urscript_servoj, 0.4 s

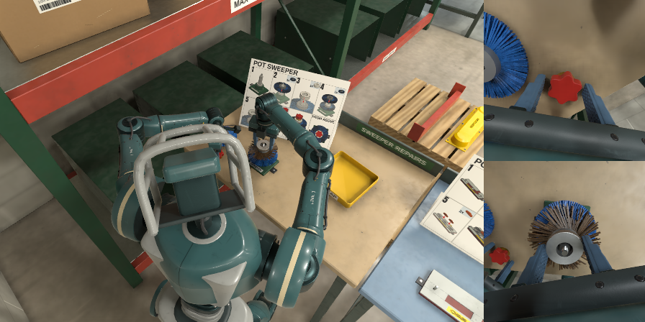R joints 95 -4 -94 51 -83 90 -126, 547 44 117, -1 1 -100, 0 -100 -1, 53. L joints 86 44 -97 90 -93 81 155, 505 230 19, 0 1 -100, -95 -32 0, 58. Torso joints 403. Base. Camera -258 -232 1064, 57 26 -78, 40 -92 -2
servoj([1.6550, -0.0632, -1.6339, 0.8888, -1.4526, 1.5687, -2.1913]) # right
rq_move(132) # right
servoj([1.4969, 0.7617, -1.6861, 1.5639, -1.6289, 1.4110, 2.7117]) # left
rq_move(121) # left
set_torso([0.403])
set_base([0.000, 0.000, 0.0000])

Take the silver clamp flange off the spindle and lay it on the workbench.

servoj([1.6552, -0.0625, -1.6338, 0.8898, -1.4526, 1.5688, -2.1909]) # right
rq_move(162) # right
servoj([1.5049, 0.7638, -1.6821, 1.5677, -1.6236, 1.4207, 2.7124]) # left
rq_move(93) # left
